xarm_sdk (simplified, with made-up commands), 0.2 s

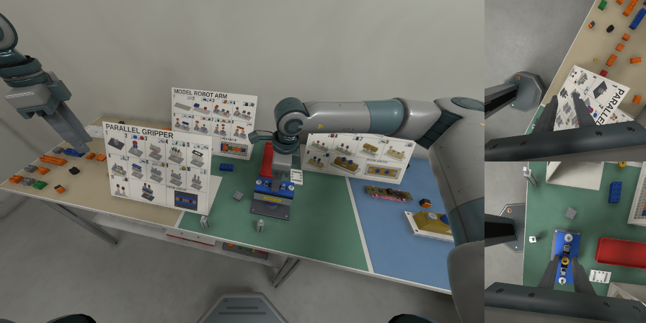R 487 -112 139, 0 0 -100, 97 -23 0, 31. L 501 440 306, 0 0 -100, 91 42 0, 37. Base. Head 0 46. Camera 136 2 613, 69 0 -72, 0 -100 0
right.set_servo_cartesian([486.7, -112.2, 139.1, -180.0, 0.2, 77.0])
right.set_gripper_position(204)
left.set_servo_cartesian([500.8, 439.8, 306.5, -180.0, 0.2, 114.8])
left.set_gripper_position(247)
base.move(0.0, 0.0, 0.0)
head.move(0.0, 45.9)

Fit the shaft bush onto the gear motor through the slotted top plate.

right.set_servo_cartesian([486.9, -112.2, 138.2, -180.0, 0.3, 77.0])
right.set_gripper_position(244)
left.set_servo_cartesian([501.1, 439.7, 306.3, -180.0, 0.1, 114.8])
